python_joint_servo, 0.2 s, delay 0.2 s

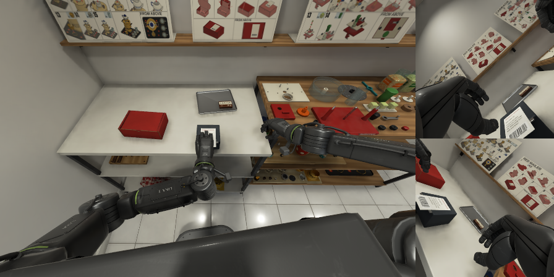R joints 93 88 -123 128 13 -27 72, 456 -298 968, 30 9 -95, 91 26 31, 17, tips 12 25 104, 18 54 105, 3 54 105, -11 55 103, -23 57 92. L joints 32 17 -81 114 -45 -80 78, 452 -62 956, 69 -11 -72, -71 11 -69, 35, tips 13 -15 104, 18 -63 105, 3 -63 105, -10 -64 103, -23 -65 92. Torso joints 782. Base. Head -8 54. Camera 125 -12 1443, 58 -8 -81, -14 -99 0
right.servo_j([1.624, 1.529, -2.138, 2.238, 0.227, -0.480, 1.254])
right.gripper.move(0.017)
right.move_thumb(0.012, 0.025, 0.104)
right.move_index(0.018, 0.054, 0.105)
right.move_middle(0.003, 0.054, 0.105)
right.move_ring(-0.011, 0.055, 0.103)
right.move_little(-0.023, 0.057, 0.092)
left.servo_j([0.553, 0.291, -1.421, 1.990, -0.778, -1.403, 1.355])
left.gripper.move(0.035)
left.move_thumb(0.013, -0.015, 0.104)
left.move_index(0.018, -0.063, 0.105)
left.move_middle(0.003, -0.063, 0.105)
left.move_ring(-0.010, -0.064, 0.103)
left.move_little(-0.023, -0.065, 0.092)
torso.move(0.782)
base.move(0.000, 0.000, 0.000)
head.move(-0.141, 0.943)

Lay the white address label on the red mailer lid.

right.servo_j([1.623, 1.529, -2.139, 2.237, 0.225, -0.479, 1.256])
right.move_thumb(0.012, 0.024, 0.104)
right.move_little(-0.023, 0.056, 0.092)
left.servo_j([0.420, 0.259, -1.340, 1.738, -1.024, -1.175, 1.536])
left.move_thumb(0.013, -0.015, 0.105)
left.move_index(0.018, -0.064, 0.106)
left.move_middle(0.003, -0.064, 0.105)
left.move_ring(-0.010, -0.065, 0.102)
head.move(-0.138, 0.943)
